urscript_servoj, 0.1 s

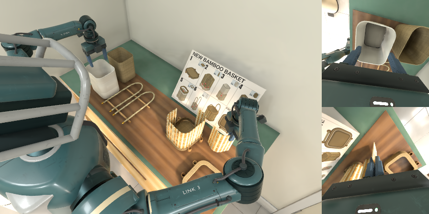R joints 98 32 -113 63 -76 77 59, 588 -256 152, 0 -1 -100, -51 -86 1, 3. L joints 121 76 -122 87 -82 89 -81, 432 498 222, -1 -1 -100, 100 0 -1, 78. Torso joints 420. Base. Camera 73 -358 901, 43 45 -78, 72 -70 0
servoj([1.7114, 0.5543, -1.9734, 1.1042, -1.3180, 1.3425, 1.0308]) # right
rq_move(248) # right
servoj([2.1160, 1.3221, -2.1300, 1.5112, -1.4313, 1.5600, -1.4161]) # left
rq_move(73) # left
set_torso([0.420])
set_base([0.000, 0.000, 0.0000])

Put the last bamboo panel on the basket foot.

servoj([1.7435, 0.5602, -1.9629, 1.1116, -1.3086, 1.3792, 1.0309]) # right
rq_move(255) # right
